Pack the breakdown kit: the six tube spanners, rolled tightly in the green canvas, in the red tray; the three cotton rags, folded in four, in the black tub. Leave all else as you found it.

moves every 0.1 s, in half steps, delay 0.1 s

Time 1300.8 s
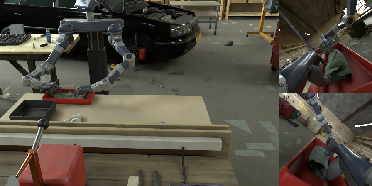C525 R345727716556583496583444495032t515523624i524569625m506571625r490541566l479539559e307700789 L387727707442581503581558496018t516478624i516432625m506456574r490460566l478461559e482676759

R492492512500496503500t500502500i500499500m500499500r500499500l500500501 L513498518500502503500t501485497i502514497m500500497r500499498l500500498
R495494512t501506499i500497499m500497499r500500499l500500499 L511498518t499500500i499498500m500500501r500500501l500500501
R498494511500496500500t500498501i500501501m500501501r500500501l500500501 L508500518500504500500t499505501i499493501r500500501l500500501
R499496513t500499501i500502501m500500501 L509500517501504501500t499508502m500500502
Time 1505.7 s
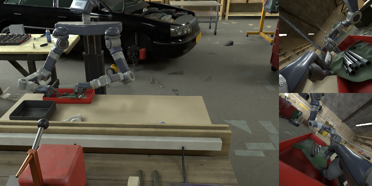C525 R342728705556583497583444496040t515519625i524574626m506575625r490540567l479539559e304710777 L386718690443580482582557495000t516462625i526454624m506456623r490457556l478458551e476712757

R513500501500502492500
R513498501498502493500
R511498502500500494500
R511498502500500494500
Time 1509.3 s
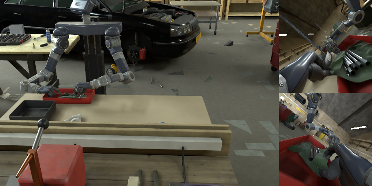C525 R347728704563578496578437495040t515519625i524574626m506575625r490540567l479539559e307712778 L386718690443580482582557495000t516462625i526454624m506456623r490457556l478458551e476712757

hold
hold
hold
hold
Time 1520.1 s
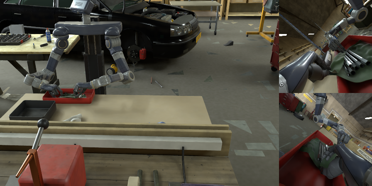C525 R347731712540592498592460494030t515525624i524569625m506569625r490540567l479539560e308714784 L386718690443580482582557495000t516462625i526453624m506456624r490457556l478458551e476712757

hold
hold
Rm500500501
hold
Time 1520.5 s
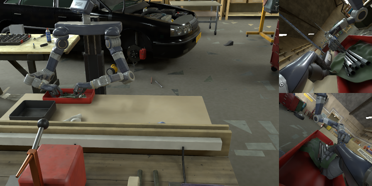C525 R347731712540592498592460494030t515524624i524569625m506570625r490540567l479539560e308714783 L386718690443580482582557495000t516462625i526453624m506456624r490457556l478458551e476712757

hold
hold
hold
Rm500499499
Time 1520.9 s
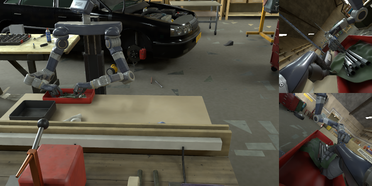C525 R347731712540592498592460494030t515524624i524569625m506570626r490540567l479539560e308714783 L386718690443580482582557495000t516462625i526453624m506456624r490457556l478458551e476712757

hold
hold
hold
hold
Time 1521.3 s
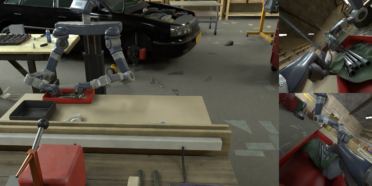C525 R347731712540592498592460494030t515524624i524569625m506569625r490540567l479539560e308714783 L386718690443580482582557495000t516462625i526453624m506456624r490457556l478458551e476712757

hold
hold
hold
hold
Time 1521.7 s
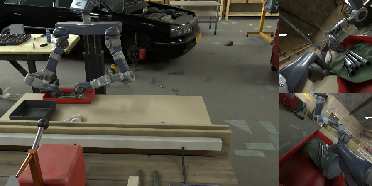C525 R347731712540592498592460494030t515524624i524569625m506569625r490540567l479539560e308714783 L386718690443580482582557495000t516462625i526453624m506456624r490457556l478458551e476712757

hold
Rm501500500
hold
hold
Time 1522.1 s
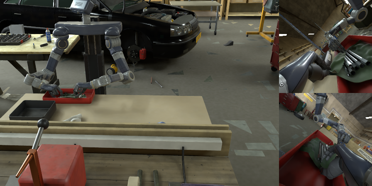C525 R347731712540592498592460494030t515524624i524569625m507569625r490540567l479539560e308714783 L386718690443580482582557495000t516462625i526453624m506456624r490457556l478458551e476712757

hold
Rm499500500
hold
hold
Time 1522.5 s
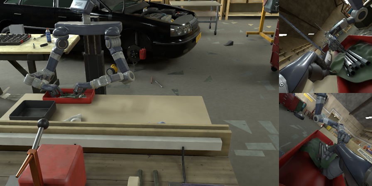C525 R347731712540592498592460494030t515524624i524569625m506569625r490540567l479539560e308714783 L386718690443580482582557495000t516462625i526453624m506456624r490457556l478458551e476712757

hold
hold
hold
hold
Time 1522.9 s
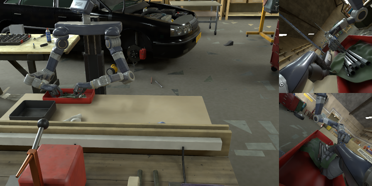C525 R347731712540592498592460494030t515524624i524569625m506569625r490540567l479539560e308714783 L386718690443580482582557495000t515462625i526453624m506456624r490457556l478458551e476712757

hold
hold
hold
hold
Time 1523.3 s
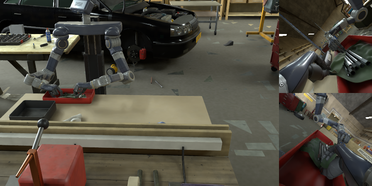C525 R347731712540592498592460494030t515524624i524569625m506569625r490540567l479539560e308714783 L386718690443580482582557495000t515462625i526453624m506456624r490457556l478458551e476712757

hold
hold
hold
hold
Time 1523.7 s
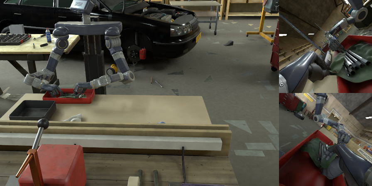C525 R347731712540592498592460494030t515524624i524569625m506569625r490540567l479539560e308714783 L386718690443580482582557495000t515462625i526453624m506456624r490457556l478458551e476712757

hold
hold
hold
hold
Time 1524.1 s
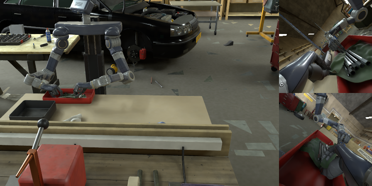C525 R347731712540592498592460494030t515524624i524569625m506569625r490540567l479539560e308714783 L386718690443580482582557495000t515462625i526453624m506456624r490457556l478458551e476712757

hold
hold
hold
hold
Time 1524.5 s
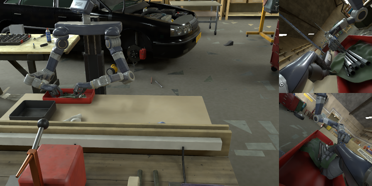C525 R347731712540592498592460494030t515524624i524569625m506569625r490540567l479539560e308714783 L386718690443580482582557495000t515462625i526453624m506456624r490457556l478458551e476712757

hold
R501498501499498499500t500505500i500495500m500495500
R504500501498498496500
R503500500498500490500t500505500i500495500m500495500
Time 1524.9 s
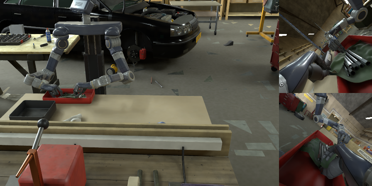C525 R347731712541591498591459495023t515528624i524566625m506566625r490540567l479539560e308714783 L386718690443580482582557495000t515462625i526453624m506456624r490457556l478458551e476712757

R503500500499500483500t500504500i500495500m500495500
R500500500499500477500t500504500i500495500m500495500
R499500501499500477500t500504500i500495500m500495500
R497498500499500480500t500504500i500495500m500495500
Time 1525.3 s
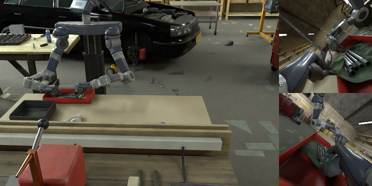C525 R348731711554584497584446495013t515532624i524560625m506560625r490540567l479539560e310715784 L386718690443580482582557495000t515462625i526453624m506456624r490457556l478458551e476712757

R497498500499500483500t500505500i500495500m500495500
R497496500500500489500t500505500i500495500m500495500
R497494500t500505500i500494500m500495500
R497494500t500505500i500494500m500494500
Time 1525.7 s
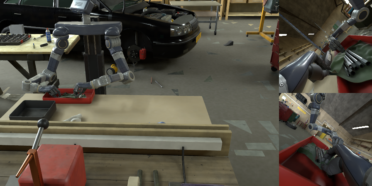C525 R347730711561579497579439496002t515537625i524554626m506554626r490540567l479539560e310715783 L386718690443580482582557495000t515462625i526453624m506456624r490457556l478458551e476712757

Rt500506500i499493499m500494500
R501496501t500507499i499494498m500494499
R501496501t500508499
R501496501m500497499
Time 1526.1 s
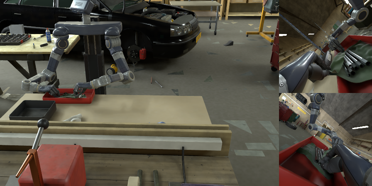C525 R347729711561579497579439496000t515539626i523546624m507551627r490540567l479539560e310715783 L386718690443580482582557495000t515462625i526453624m506456624r490457556l478458551e476712757

Rt501513496i499497499m499493497r500500499l500500499
Rt502523491i497492497m498488494r500500497l501500497
Rt503530486i496489495m498484491
Rr500500497l501500497
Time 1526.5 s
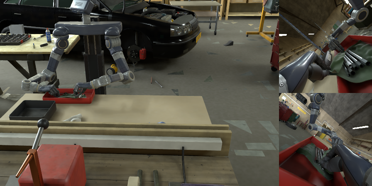C525 R347729711561579497579439496000t514543625i523547624m504549626r490540564l479539558e310715783 L386718690443580482582557495000t515462625i526453624m506456624r490457556l478458551e476712757

Rr500500497l501500497
Rr500500497
Rr500500497l500500498
Rr500500497l500500498
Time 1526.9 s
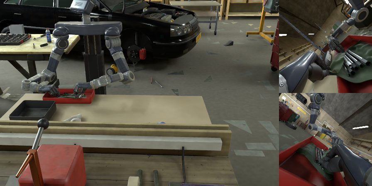C525 R347729711561579497579439496000t515544624i523547625m506550627r490540561l479539555e310715783 L386718690443580482582557495000t515462625i526453624m506456624r490457556l478458551e476712757

Rl500500498
Rr500501497l500501498
hold
hold
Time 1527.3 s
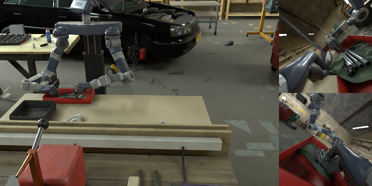C525 R347729711561579497579439496000t515544624i523547625m506550627r490541557l479540552e310715783 L386718690443580482582557495000t515462625i526453624m506456624r490457556l478458551e476712757

Rr499501499l500501499
hold
Rr500501499l500501499
Rr500502499 L501498501503502500500
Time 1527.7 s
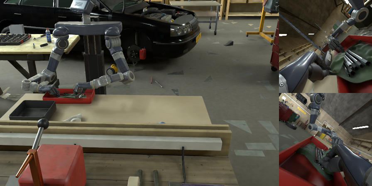C525 R347729711561579497579439496000t515544624i523547625m506550627r490541556l478541551e310715783 L386718690443580482582557495000t515462625i526453624m506456624r490457556l478458551e476712757

R499496501l500501500 L503496503506504500500
R499494501 L502496504508506500500
R500492500 L503494506514510499500
R500492500 L503492506517512499500
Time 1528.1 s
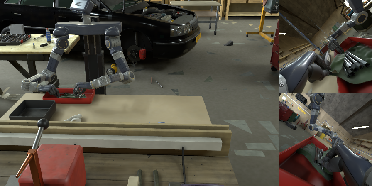C525 R346728711561579497579439496000t515544624i523547625m506550627r490543556l478542551e310714783 L386717691443582491582557495000t515462625i526453624m506456624r490457556l478458551e476710754

R500492500499502499500 L502492507517512499500
R500492503 L502492507517512499500
R500492503 L505494507517512499500
R500492500 L502494507517512499500e502480472
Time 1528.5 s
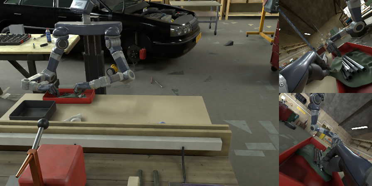C525 R346726711562579496578438495000t515544624i523547625m506550627r490543556l478542551e310715783 L387716693443582507582557495000t515462625i526453624m506456624r490457556l478458551e476706748

R499492499 L502494507517512499500
R499492499 L503496506517512499500
R500492500 L503496506517512499500
R500492500 L500498506517512499500
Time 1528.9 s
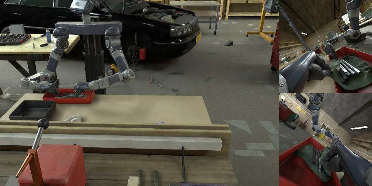C525 R346725710562579496578438495000t515544624i523547625m506550627r490543556l478542551e309714782 L387715694445580523582557495000t515462625i526454624m506455624r490457556l478458551e475702742

R500492500 L502498504517512499500
R500492497 L502498504517512499500
R500492497 L502498504517512499500
R500492500 L502498504514510499500
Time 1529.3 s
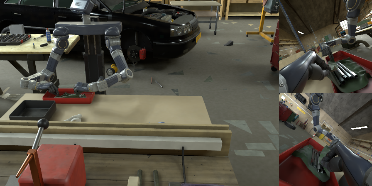C525 R346724709562579496578438495000t515544624i523547625m506550627r490543556l478542551e308714781 L387715695448577538582558495000t515461625i526454624m506455624r490457556l478458551e472699737

R500494500 L502498504510508498500
L502498504507504498500
R501498501 L502498504503502500500
hold
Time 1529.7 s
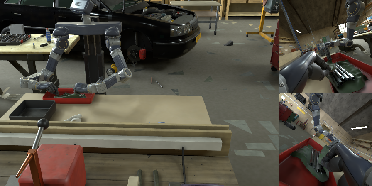C525 R346723709562579496578438495000t515544624i523547625m506550627r490543556l478542551e308713781 L387714696450575544582557495000t515461625i526454624m506455624r490457556l478458551e471698735

hold
hold
hold
hold
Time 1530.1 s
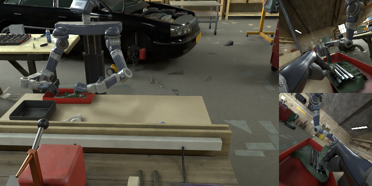C525 R346723709562579496578438495000t515544624i523547625m506550627r490543556l478542551e308713781 L387714696450575544582557495000t515461625i526454624m506455624r490457556l478458551e471698735

hold
hold
hold
hold
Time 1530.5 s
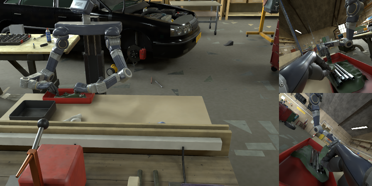C525 R346723709562579496578438495000t515544624i523547625m506550627r490543556l478542551e308713781 L387714696450575544582557495000t515461625i526454624m506455624r490457556l478458551e471698735

hold
hold
hold
R500494497501498501500 L501500501
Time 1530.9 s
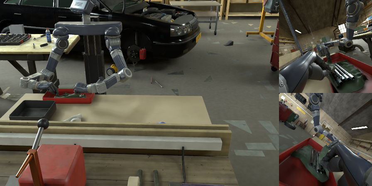C525 R346723709562579496578438495000t515544624i523547625m506550627r490543556l478542551e308713781 L387714696450575544582557495000t515461625i526454624m506455624r490457556l478458551e471698735

R498490493504496501500 L501500499
R498486490507496501500 L501500496
R498484487507496501500e475480474 L501500496503500500500
R498484485507494501500 L503500497
